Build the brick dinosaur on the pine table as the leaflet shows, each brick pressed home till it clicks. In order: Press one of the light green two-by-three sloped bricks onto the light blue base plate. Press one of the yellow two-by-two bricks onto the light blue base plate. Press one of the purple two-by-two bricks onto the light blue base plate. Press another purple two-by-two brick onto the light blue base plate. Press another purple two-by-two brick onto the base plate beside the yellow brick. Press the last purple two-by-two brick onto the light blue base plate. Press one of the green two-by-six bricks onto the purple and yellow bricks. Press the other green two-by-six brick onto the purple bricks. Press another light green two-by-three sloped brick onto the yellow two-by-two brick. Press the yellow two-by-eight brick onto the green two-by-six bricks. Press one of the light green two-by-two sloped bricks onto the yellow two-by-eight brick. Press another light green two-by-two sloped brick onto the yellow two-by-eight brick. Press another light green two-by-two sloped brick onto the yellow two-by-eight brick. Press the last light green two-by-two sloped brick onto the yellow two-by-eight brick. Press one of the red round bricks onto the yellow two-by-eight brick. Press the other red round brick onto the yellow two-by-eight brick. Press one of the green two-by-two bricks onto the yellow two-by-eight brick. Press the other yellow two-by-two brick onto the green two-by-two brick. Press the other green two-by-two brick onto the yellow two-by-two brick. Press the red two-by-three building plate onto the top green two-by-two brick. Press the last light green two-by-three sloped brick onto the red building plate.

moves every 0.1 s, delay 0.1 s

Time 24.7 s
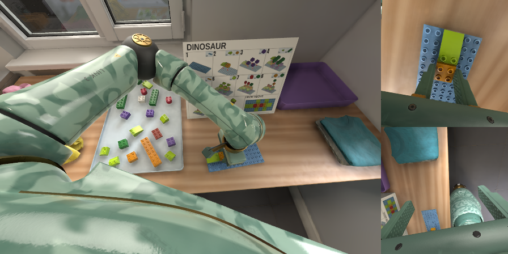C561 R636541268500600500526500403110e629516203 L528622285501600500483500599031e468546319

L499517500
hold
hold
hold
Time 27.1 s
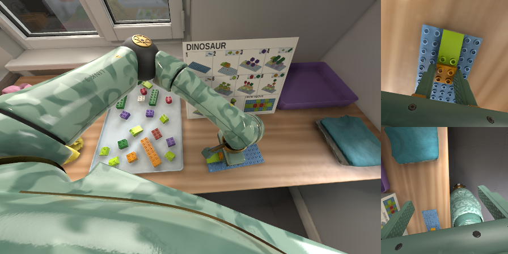C562 R636541268500600500526500403110e629516202 L527622284501600500483500599031e467546319

hold
hold
L499501500499499501500
L499502499
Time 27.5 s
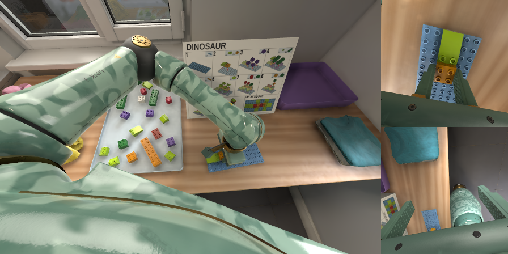C562 R636541268500600500526500403110e629516202 L527622285500600500483500598031e467546319

L499503499
L500504500
L500506500
L500508500
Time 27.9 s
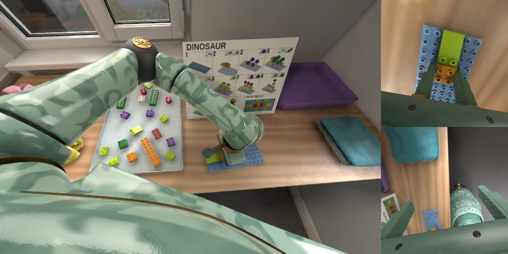C562 R636541268500600500526500403110e629516202 L527623284500600499482501598031e467547319

L500511500
L499512500
L499513500
hold
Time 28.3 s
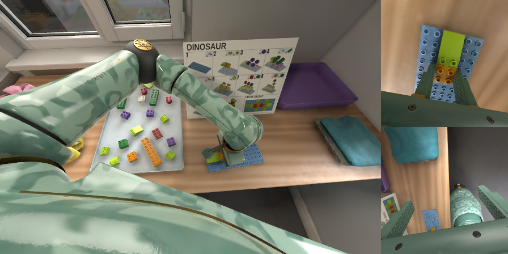C561 R636541268500600500526500403110e629516203 L527624285500600500482500598032e467548319

L499510500
hold
L499509500
L499505500
L499502500500500500510
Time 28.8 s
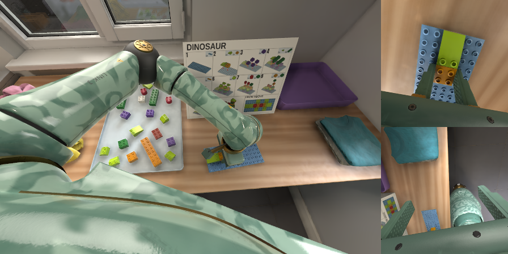C561 R636541268500600500526500403110e629516203 L527624285500600499482501598031e467548319

L499501500500500500504
hold
hold
hold
hold
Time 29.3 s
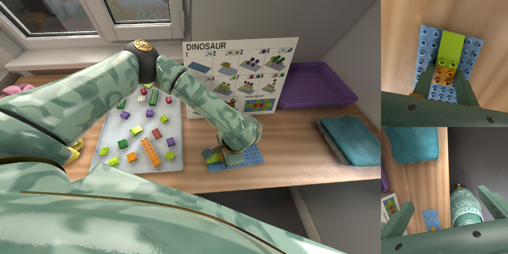C562 R636541268500600500526500403110e629516202 L527625284500600500482500598035e467548319

L500492499
L498484500
L490475504
L480471509500501500509
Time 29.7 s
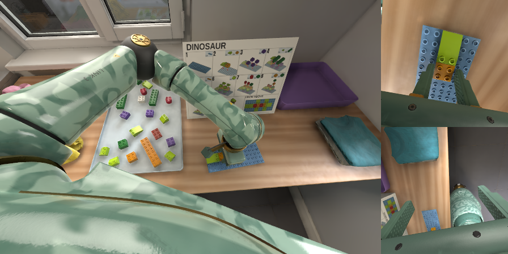C562 R636541268500600500526500403110e629516202 L525618285500600499482501598035e465543320

L467477515500502500500
L457488519499503501500
L453496521499504501500e447498510
L452500521500505500500e444503506
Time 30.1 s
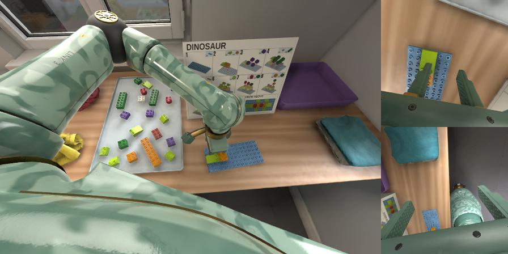C562 R636541268500600500526500403110e629516202 L506612294500600499487501599044e446538325

L452501521500506500500e443502501
L451501521500507501500e442501497
L451501522500509501500
L452502522500510500500
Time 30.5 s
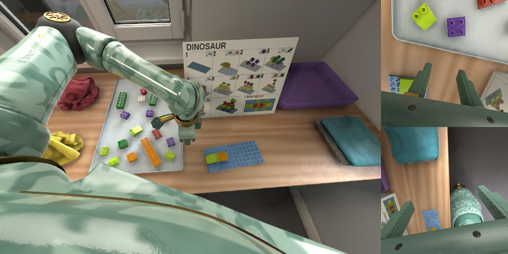C562 R636541268500600500526500403110e629516202 L485612303500600499499501600044e421539324

L452501521501510500500
L452501521501511501500
L452501522500511501500
L452502522500511500500
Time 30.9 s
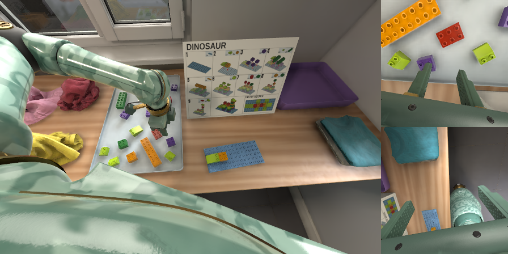C562 R636541268500600500526500403110e629516202 L466612311500600499513501599044e397539314

L452502522501511500500
L453501522501510500500
L453501522501509500500
L453501522501508501500
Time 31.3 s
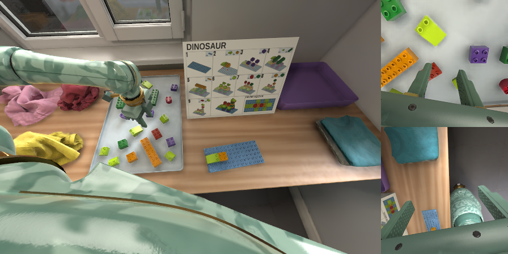C562 R636541268500600500526500403110e629516202 L445613320501600500528500596044e379539298

L453501521500507501500
L454502521500507500500
L459505519501505500500
L465507516501504500500
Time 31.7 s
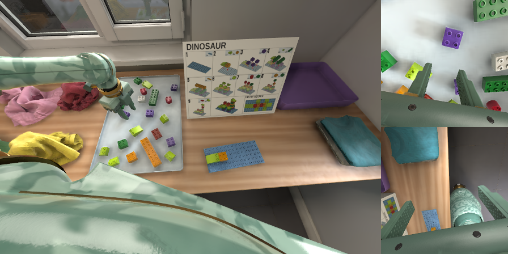C562 R636541268500600500526500403110e629516202 L423615330500600500538500592044e371538287

L477508511
L488508506501501501500
L495505502501501501500
hold
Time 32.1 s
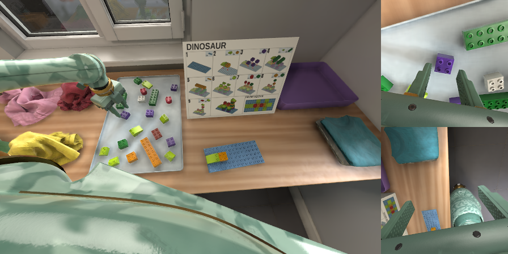C562 R636541268500600500526500403110e629516202 L418617332500600500540500592044e370538285

hold
hold
L500504499500499500500
L500508499500497500500
L499511499
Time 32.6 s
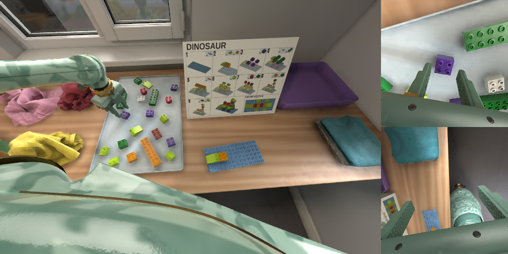C562 R636541268500600500526500403110e629516202 L418619332500600500539500592044e370539285

L499511500
L500509500500500500500
L500506499
hold
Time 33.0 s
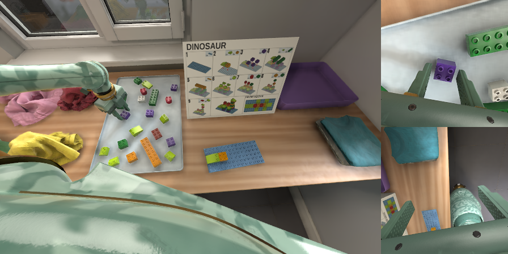C562 R636541268500600500526500403110e629516202 L418623332500600500538500593044e370539286

L500500500
hold
L500500500500499500460
L500500500500499500460
L500499500500500500464
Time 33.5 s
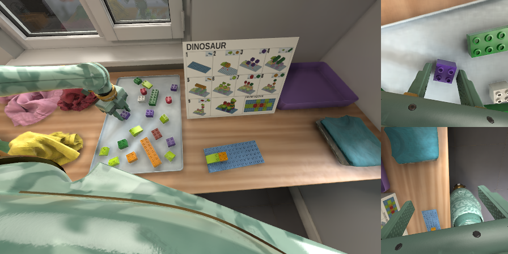C562 R636541268500600500526500403110e629516202 L418624332500600500537500593031e370540286

hold
hold
hold
L499492499
L501483499
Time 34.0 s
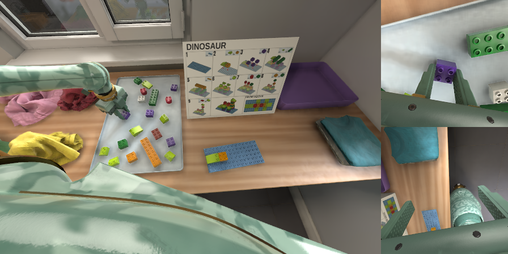C562 R636541268500600500526500403110e629516202 L418623332500600500537500593031e370539286

L511475496500501500500
L523471491
L536478487499503500500e509496515
L545489484499505500500e516497525
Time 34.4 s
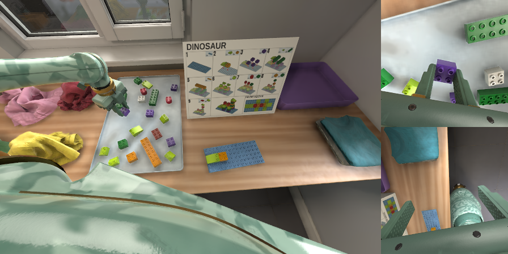C562 R636541268500600500526500403110e629516202 L428612329500600500539500592031e371538288

L549496482500507500500
L550499481500509500500
L550500482499511500500
L550500482499513499500
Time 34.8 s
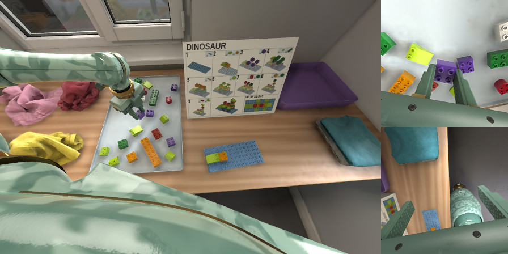C562 R636541268500600500526500403110e629516202 L447611323499600500549500587031e383539303

L550500482500515499500
L550500482500516500500e544501532
L550500482500517500500e549499530
L550500483500518499500e550502525
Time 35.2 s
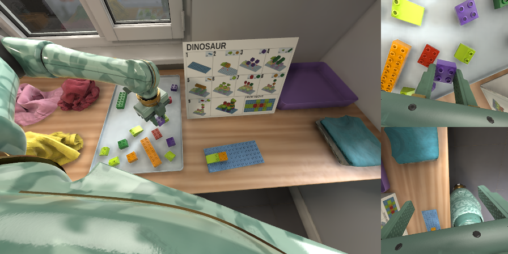C562 R636541268500600500526500403110e629516202 L472611314499600500570501571031e402539317

L550500483500519499500
L549500482500519499500
L550500482500518500500
L550500482500518500500
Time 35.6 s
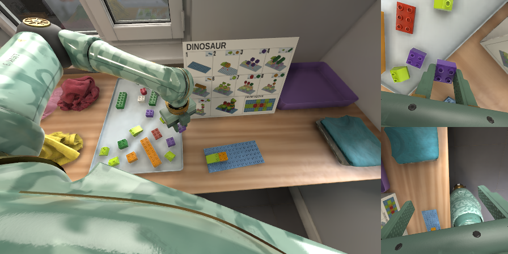C562 R636541268500600500526500403110e629516202 L494612307499600500587501549031e427541324

L550500483500516499500
L550500483500514499500
L551500483500512499500
L550501483500510499500
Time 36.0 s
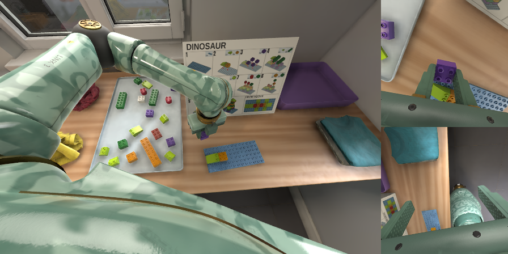C562 R636541268500600500526500403110e629516202 L514612300499600500595501530031e451542324

L544504484500508499500
L537506487500506499500
L525508492500504499500
L513509497500503499500
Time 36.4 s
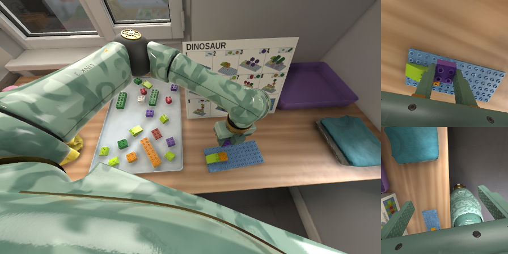C562 R636541268500600500526500403110e629516202 L533614294499600499598501519031e467546319

L504506500
hold
hold
hold
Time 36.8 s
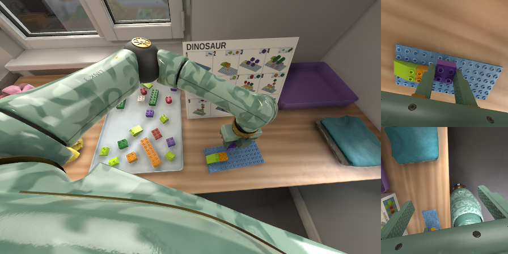C562 R636541268500600500526500403110e629516202 L534616294500600499598500517031e468547319

L499506500
L499511501
L498512500
L498509499
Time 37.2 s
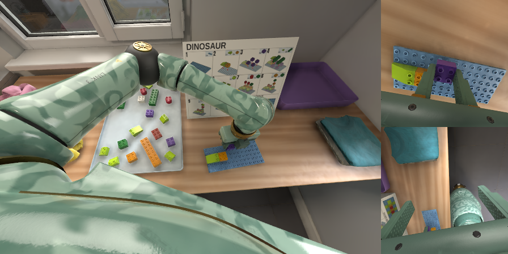C562 R636541268500600500526500403110e629516202 L533620294500600499598500517031e467550318

L499507498
L500505499
L500504500
L500504500501500500500
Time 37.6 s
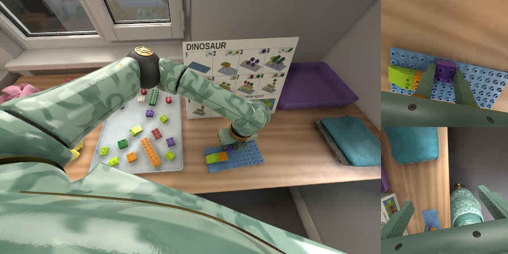C562 R636541268500600500526500403110e629516202 L534623294500600499598500517031e467552318

L499505500
L499509500
L499512500
L499513500
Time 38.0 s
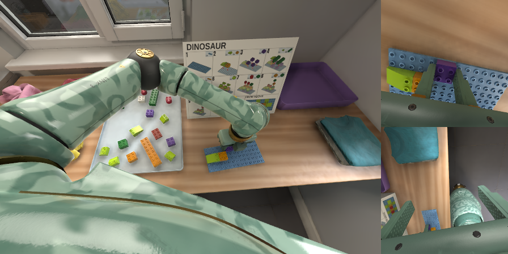C561 R636541268500600500526500403110e629516203 L534624294500600500598500517031e468552318

hold
L499512500
hold
hold
L499505500
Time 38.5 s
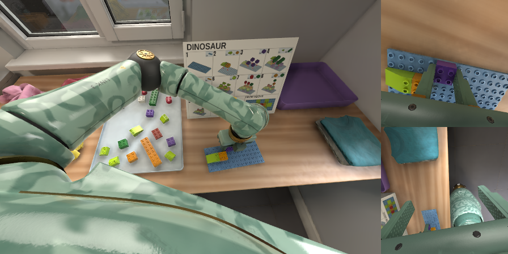C561 R636541268500600500526500403110e629516203 L534624294500600500598500517031e468553318

L499501500500499500510
L499500500500499500504
hold
L500499499
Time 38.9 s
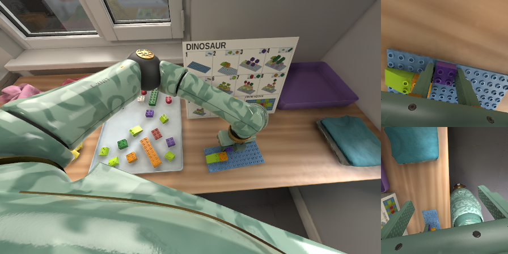C562 R636541268500600500526500403110e629516202 L533624294500600500598500518035e468553317

hold
hold
hold
L499492499
L498484500
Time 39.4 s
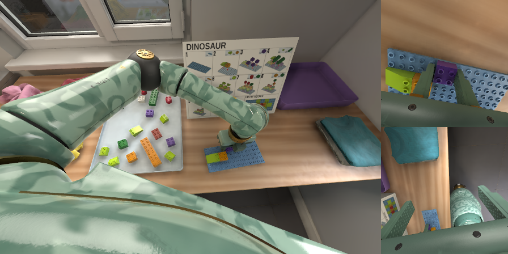C562 R636541268500600500526500403110e629516202 L533622293500600500598500518035e468552318

L490475504
L480470510500501500509
L468477516
L458488520499501500500
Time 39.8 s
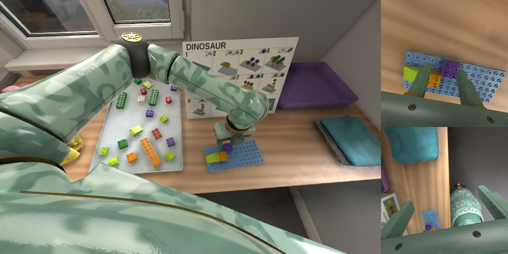C562 R636541268500600500526500403110e629516202 L525613298501600500599499517044e459544322

L453496523499502501500e449500510
L452500523500503501500
L452502522500503500500
L452502523500503500500
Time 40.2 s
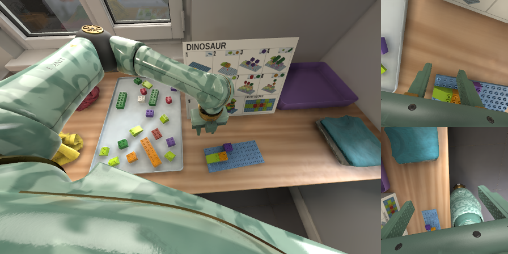C562 R636541268500600500526500403110e629516202 L505612307501600500599499514044e436544325

L452501523500504501500
L453501523500505501500
L453502523500504500500
L453502523500504500500
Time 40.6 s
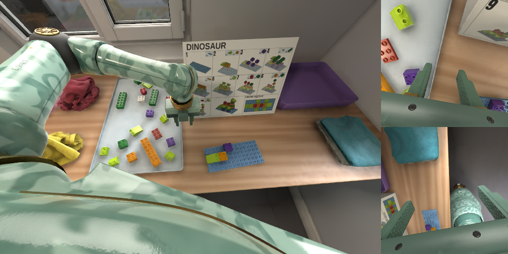C562 R636541268500600500526500403110e629516202 L481613318501600500600499507044e413545321

L453501522500504501500
L454501523500504501500
L454502523500503500500
L454503522501503500500
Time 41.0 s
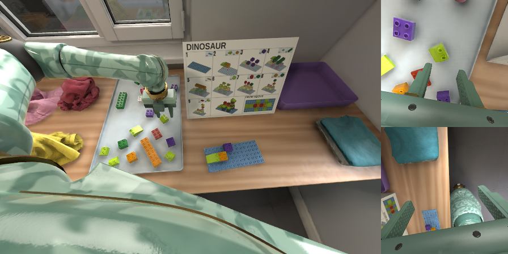C562 R636541268500600500526500403110e629516202 L463613327500600499600500502044e394544311

L459505520
L466506517500502500500
L478508511
L488509506
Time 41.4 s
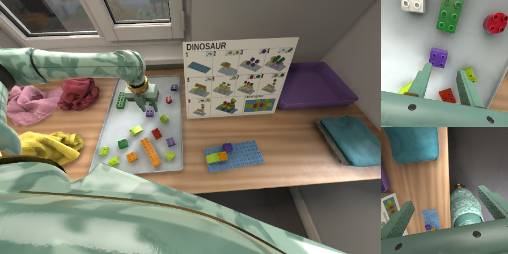C562 R636541268500600500526500403110e629516202 L448617334501600499600499498044e385544304

L495505502501500501500
L499501500
hold
hold
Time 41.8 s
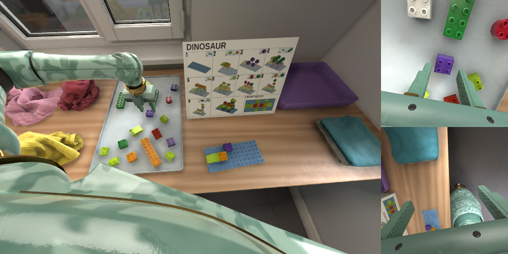C562 R636541268500600500526500403110e629516202 L447618335500600500600500498044e385544304

L499504500
L499508500
L499510500
L499511501
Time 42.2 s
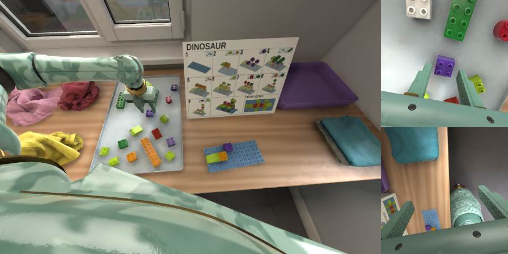C562 R636541268500600500526500403110e629516202 L447621335500600500600500498044e385546304

L500510500
L500506500
L500503500
hold
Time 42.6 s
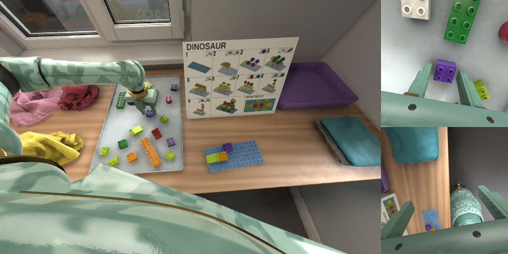C562 R636541268500600500526500403110e629516202 L447624335500600500600500498044e386547304

hold
L500499499500500500460
L500499499500500500460
L500499500500500500469
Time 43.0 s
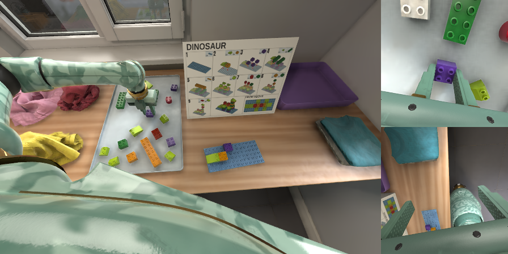C562 R636541268500600500526500403110e629516202 L447624335500600500600500498031e386547304

hold
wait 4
L499492499
L501483499
L510474495
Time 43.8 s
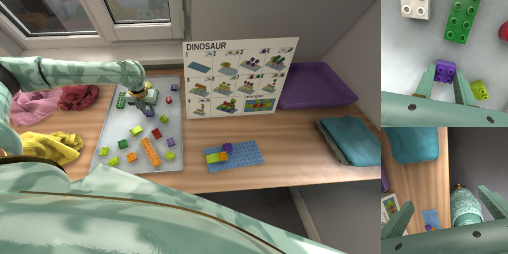C562 R636541268500600500526500403110e629516202 L447621335500600500600500498031e385546304

L521471491
L534478486500499500500
L544488482e529496523
L549496480499498500500
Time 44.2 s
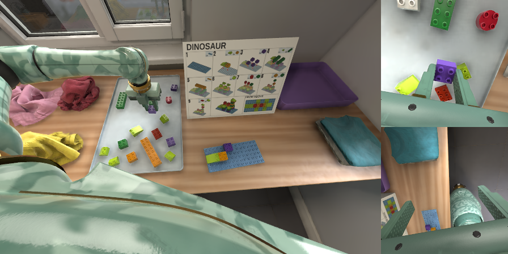C562 R636541268500600500526500403110e629516202 L458611331500600500600500499031e393543311

L549499480499498500500
L549500480500498500500
L549500480500497500500
L549500480500497500500
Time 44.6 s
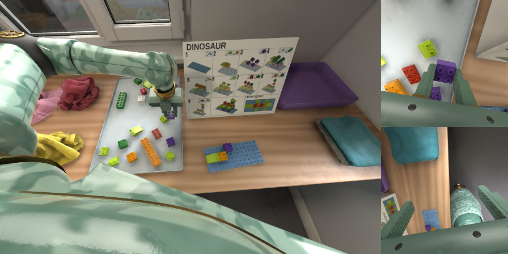C562 R636541268500600500526500403110e629516202 L480611322499600500600501503031e412544321

L549500481500497499500
L549500481500496499500
L549500480500496499500
L549500480500496499500
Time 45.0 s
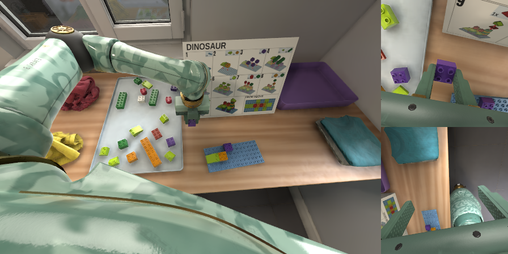C562 R636541268500600500526500403110e629516202 L505611313500600500600500509031e435544325

L549500480500497500500
L549500480500497500500
L549500481501497499500
L550501481501497499500
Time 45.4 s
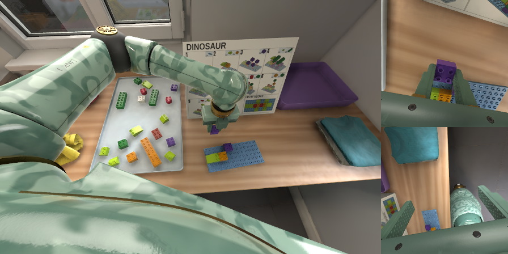C562 R636541268500600500526500403110e629516202 L524612306499600500599501513031e458544322

L549502481500498499500
L543504483500498499500
L536506486
L524508491
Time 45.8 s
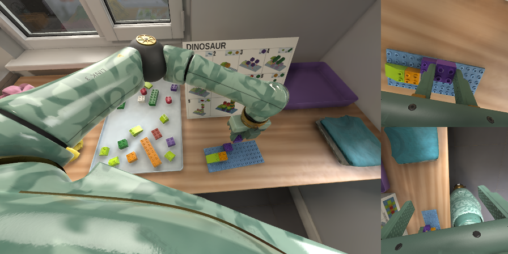C562 R636541268500600500526500403110e629516202 L544613298499600500599501517031e477546314

L513508496
L505505499
hold
hold
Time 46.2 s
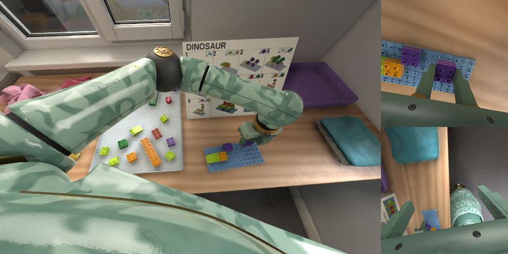C562 R636541268500600500526500403110e629516202 L550616296500600500599500517031e480548312

hold
hold
L499507500500499500500
L498513501
L499513501
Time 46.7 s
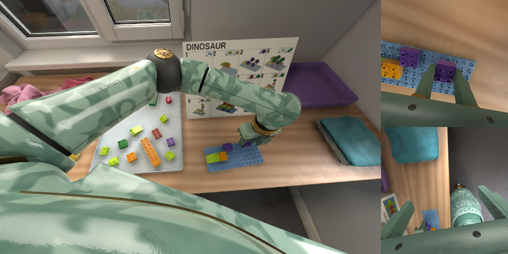C562 R636541268500600500526500403110e629516202 L549620297500600500598500518031e480550311

L499509500
L500506500
L500505500
L500504499
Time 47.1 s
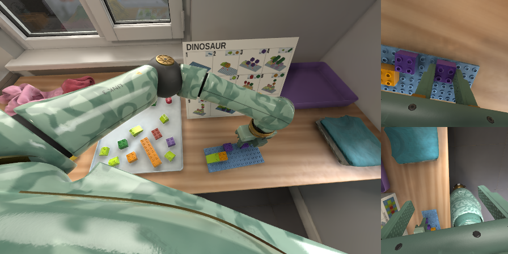C562 R636541268500600500526500403110e629516202 L549622297500600500598500518031e480552311

L500504499
L500506499
L500509499
L500511499
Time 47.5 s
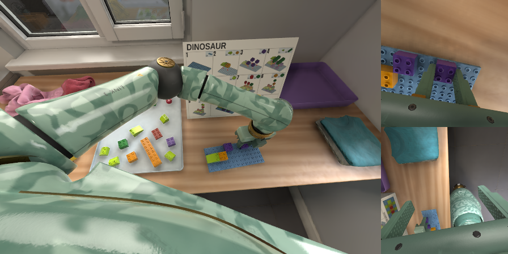C561 R636541268500600500526500403110e629516203 L550624297500600500598500518031e481553311

L499514500
hold
L499512500
hold
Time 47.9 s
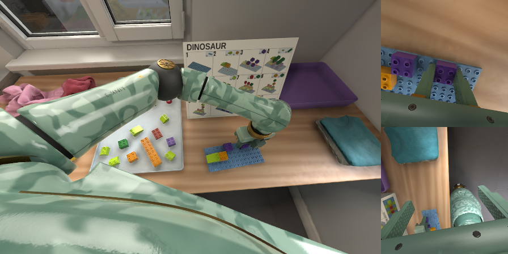C561 R636541268500600500526500403110e629516203 L550625297500600500598500518031e481554311

hold
L499506500
L499502500500500500510
L499501499500500500504
hold
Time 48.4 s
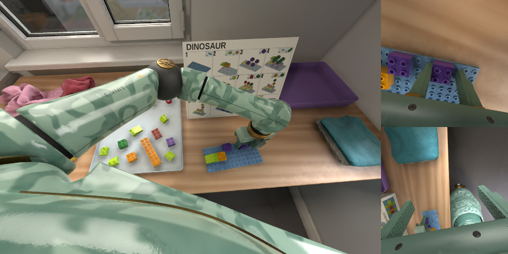C562 R636541268500600500526500403110e629516202 L549624297500600500598500518035e480554310

hold
L500501500
hold
hold
hold
